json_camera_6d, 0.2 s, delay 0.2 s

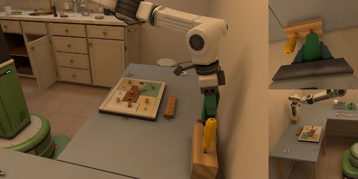R 249 54 666, 25 88 41, 26 -47 84, 46. Base. Camera 560, 0 -88 -48
{"arm": {"position": [0.249, 0.054, 0.666], "rotation": [-0.931, 0.108, 0.349, 0.263, -0.466, 0.845], "gripper": 0.046}, "base": [0.000, 0.000, 0.000]}

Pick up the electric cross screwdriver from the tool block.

{"arm": {"position": [0.245, -0.023, 0.637], "rotation": [-0.931, 0.108, 0.350, 0.264, -0.465, 0.845], "gripper": 0.036}, "base": [0.000, 0.000, 0.000]}
